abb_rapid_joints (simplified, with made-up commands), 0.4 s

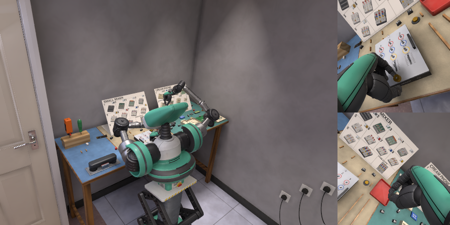R joints 130 79 -79 108 94 -90 21, 471 -335 292, 2 1 -100, 98 17 2, 0, tips 15 42 123, 17 53 125, 7 44 68, -10 41 61, -21 41 55. L joints 113 -8 -96 106 68 -100 123, 354 -157 48, 0 -1 -100, -98 -18 0, 14, tips 15 -27 124, 15 -67 126, 6 -44 74, -10 -40 66, -22 -39 59. Torso joints 191. Base. Camera -785 764 1065, 66 -60 -45, -63 -77 8
T_ROB_R: MoveAbsJ [129.7,78.7,-78.7,107.8,94.5,-89.7,21.2], v10, fine, tool0;
T_ROB_R: g_MoveTo 0.0;
T_ROB_R: Set_thumb [14.6,41.8,123.2];
T_ROB_R: Set_index [17.3,53.1,125.4];
T_ROB_R: Set_middle [6.6,44.2,68.4];
T_ROB_R: Set_ring [-9.8,41.0,60.6];
T_ROB_R: Set_little [-21.5,40.5,54.9];
T_ROB_L: MoveAbsJ [112.6,-8.2,-95.9,105.7,67.9,-100.2,123.3], v10, fine, tool0;
T_ROB_L: g_MoveTo 13.8;
T_ROB_L: Set_thumb [15.0,-26.6,124.0];
T_ROB_L: Set_index [14.6,-67.4,125.8];
T_ROB_L: Set_middle [6.4,-43.5,74.0];
T_ROB_L: Set_ring [-10.0,-40.3,65.9];
T_ROB_L: Set_little [-21.6,-38.7,59.2];
Set_torso [190.9];
Set_base [0.0,0.0,0.0];

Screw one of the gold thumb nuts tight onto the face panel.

T_ROB_R: MoveAbsJ [129.8,78.6,-78.7,107.7,94.5,-89.8,21.2], v10, fine, tool0;
T_ROB_R: g_MoveTo 0.3;
T_ROB_R: Set_thumb [14.7,43.8,122.2];
T_ROB_R: Set_index [17.7,50.1,124.8];
T_ROB_R: Set_middle [6.6,44.3,68.5];
T_ROB_R: Set_ring [-10.0,40.8,60.8];
T_ROB_R: Set_little [-21.1,40.4,55.1];
T_ROB_L: MoveAbsJ [110.9,-7.8,-95.3,104.3,66.2,-100.7,121.2], v30, fine, tool0;
T_ROB_L: g_MoveTo 13.0;
T_ROB_L: Set_thumb [14.8,-26.4,124.0];
T_ROB_L: Set_index [14.7,-64.2,125.3];
T_ROB_L: Set_middle [6.2,-43.8,73.6];
T_ROB_L: Set_ring [-10.1,-40.4,65.4];
T_ROB_L: Set_little [-21.1,-38.7,58.4];
Set_base [-0.1,0.0,0.0];
